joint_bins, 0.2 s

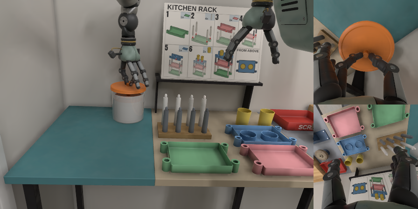R joints 127 -3 -115 108 -53 27 112, 404 75 313, 0 0 -100, 0 100 0, 126, tips 0 -75 145, 23 74 147, 0 74 147, -23 74 147. L joints 92 63 -109 76 -74 7 -23, 527 506 164, -2 -3 -100, 61 79 -3, 11, tips 0 15 145, 23 -86 141, 0 -13 147, -23 -86 141. Torso joints 892. Base. Camera -333 287 400, 93 10 -35, 13 -99 5

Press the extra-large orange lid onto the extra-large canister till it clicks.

128 128 128 128 128 128 128 255 128 128 128 128 128 128 128 128 128 128 128 128 128 127 128 127 128 128 128 1 128 128 128 128 128 128 128 128 128 128 128 128 128 128 128 128
